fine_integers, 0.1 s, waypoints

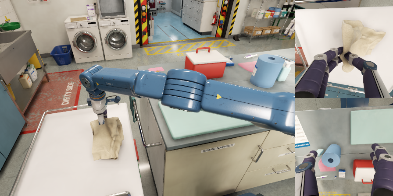R 547 -225 422, 0 0 -100, 0 100 0, 126, tips 0 -75 146, 12 74 147, -12 74 147. L 438 771 162, 16 5 -99, -99 4 -16, 0, tips 0 9 145, 12 -5 147, -12 -4 148. Camera -136 678 676, 79 -15 -59, -21 -98 -3
54689,-22496,42190,-1,-31389,-2,12610,0,-7489,14559,1152,7365,14673,-1151,7365,14673,43782,77080,16204,-20708,21499,-1143,0,0,880,14546,1151,-471,14694,-1152,-366,14760

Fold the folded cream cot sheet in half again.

54681,-22464,42277,-1,-31400,0,12610,0,-7487,14560,1151,7360,14675,-1152,7360,14675,46252,77043,13401,-20598,21413,-1331,33,0,-1685,13098,1151,1509,13617,-1152,1875,13560
